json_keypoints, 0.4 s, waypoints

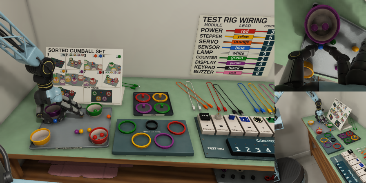R 674 212 30, 0 0 -100, 46 -89 0, 15, tips 0 -19 176, 30 125 157, 0 19 178, -30 125 157. Camera -47 -240 679, 84 7 -54, 9 -100 1
{"arm": {"points": [674.5, 211.5, 150.4, 666.2, 227.6, 30.5, 682.6, 196.4, 30.3], "thumb": [0.0, -19.1, 176.4], "index": [30.3, 125.0, 156.5], "middle": [0.0, 19.4, 178.4], "ring": [-30.3, 124.9, 156.8]}}

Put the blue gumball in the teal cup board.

{"arm": {"points": [674.2, 192.9, 182.0, 669.3, 202.2, 62.0, 679.0, 184.4, 62.0], "thumb": [0.0, -11.9, 173.4], "index": [30.3, 116.7, 163.8], "middle": [0.0, 6.5, 173.5], "ring": [-30.3, 116.9, 163.8]}}
